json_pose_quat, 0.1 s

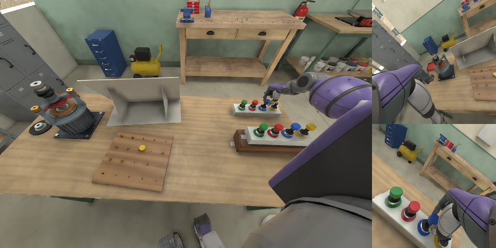R 427 -642 96, 1 1 -100, 94 -33 0, 10, tips 10 30 123, 16 67 125, 6 44 66, -10 41 58. L 339 383 429, 0 0 -100, -100 0 0, 96, tips 15 12 123, 21 -106 124, 4 -106 125, -12 -107 122. Base. Head -24 53. Camera 146 -30 566, 55 -25 -80, -41 -91 0
{"right": {"position": [0.427, -0.642, 0.096], "rotation": [0.001, -0.817, -0.577, -0.004], "gripper": 0.010, "thumb": [0.010, 0.030, 0.123], "index": [0.016, 0.067, 0.125], "middle": [0.006, 0.044, 0.066], "ring": [-0.010, 0.041, 0.058]}, "left": {"position": [0.339, 0.383, 0.429], "rotation": [0.000, 0.707, -0.707, 0.001], "gripper": 0.096, "thumb": [0.015, 0.012, 0.123], "index": [0.021, -0.106, 0.124], "middle": [0.004, -0.106, 0.125], "ring": [-0.012, -0.107, 0.122]}, "base": [0.000, 0.000, 0.000], "head": [-0.420, 0.926]}

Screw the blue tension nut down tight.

{"right": {"position": [0.426, -0.644, 0.097], "rotation": [-0.002, -0.829, -0.559, -0.001], "gripper": 0.000, "thumb": [0.023, 0.072, 0.100], "index": [0.024, 0.023, 0.100], "middle": [0.006, 0.045, 0.064], "ring": [-0.010, 0.042, 0.056]}, "left": {"position": [0.339, 0.382, 0.429]}, "head": [-0.423, 0.926]}
